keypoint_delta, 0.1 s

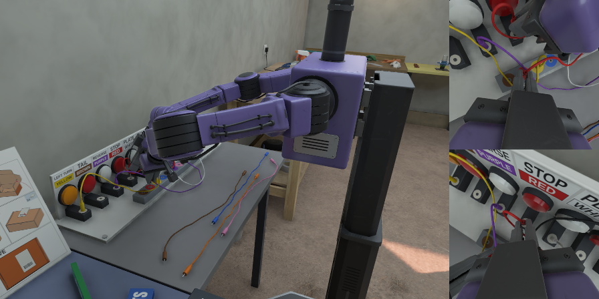R -302 551 1092, -52 84 -16, -29 0 96, 9. L -227 554 1020, -29 84 45, 84 0 54, 8. Base. Camera 634, 2 40 92, 100 -4 0

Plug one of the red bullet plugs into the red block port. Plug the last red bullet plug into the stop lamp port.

R500507501498501509503501491 L501504500493500495506500504
